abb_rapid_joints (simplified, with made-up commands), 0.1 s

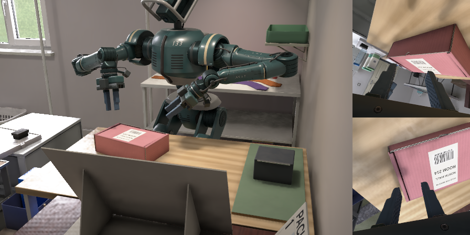R joints 78 22 -69 100 -105 93 -109, 474 -13 158, 18 21 -96, -5 98 21, 34. L joints 36 89 -48 140 86 -31 2, 363 185 143, 44 -64 -63, 75 65 -14, 50. Torso joints 299. Base. Camera 1426 971 594, -77 -54 -34, -57 82 -2
T_ROB_R: MoveAbsJ [77.9,22.0,-69.0,99.5,-105.4,93.0,-109.0], v10, fine, tool0;
T_ROB_R: g_MoveTo 34.3;
T_ROB_L: MoveAbsJ [35.8,89.3,-48.4,140.4,86.2,-31.5,2.3], v10, fine, tool0;
T_ROB_L: g_MoveTo 50.2;
Set_torso [298.8];
Set_base [0.0,0.0,0.0];

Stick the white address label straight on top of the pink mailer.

T_ROB_R: MoveAbsJ [77.2,26.9,-66.4,100.1,-101.9,92.2,-113.0], v300, fine, tool0;
T_ROB_L: MoveAbsJ [35.7,89.4,-48.5,140.3,86.3,-31.3,2.1], v10, fine, tool0;
Set_base [-0.1,0.2,0.0];
